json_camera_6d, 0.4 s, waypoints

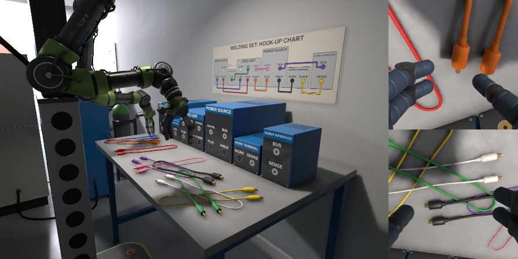R -56 30 851, 4 96 27, -79 -14 60, 84, tips 0 -51 146, 12 50 147, -12 50 147. L -265 13 1466, 16 96 22, 3 -23 97, 40, tips 0 29 146, 12 -28 147, -12 -28 147. Base. Camera 1230, 0 -97 -22
{"right": {"position": [-0.056, 0.030, 0.851], "rotation": [-0.616, 0.238, -0.751, -0.786, -0.138, 0.602], "gripper": 0.084, "thumb": [0.000, -0.051, 0.146], "index": [0.012, 0.050, 0.147], "middle": [-0.012, 0.050, 0.147]}, "left": {"position": [-0.265, 0.013, 1.466], "rotation": [-0.987, 0.149, 0.062, 0.027, -0.226, 0.974], "gripper": 0.040, "thumb": [0.000, 0.029, 0.146], "index": [0.012, -0.028, 0.147], "middle": [-0.012, -0.028, 0.147]}, "base": [0.000, 0.000, 0.000]}

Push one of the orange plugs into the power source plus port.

{"right": {"position": [-0.056, 0.030, 0.851], "rotation": [-0.616, 0.237, -0.751, -0.787, -0.137, 0.602], "gripper": 0.084, "thumb": [0.000, -0.051, 0.146], "index": [0.012, 0.051, 0.147], "middle": [-0.012, 0.051, 0.147]}, "left": {"position": [-0.264, 0.049, 1.483], "rotation": [-0.964, 0.250, 0.091, 0.041, -0.201, 0.979], "gripper": 0.020, "thumb": [0.000, 0.014, 0.142], "index": [0.012, -0.017, 0.144], "middle": [-0.012, -0.017, 0.144]}, "base": [0.001, 0.000, -0.001]}
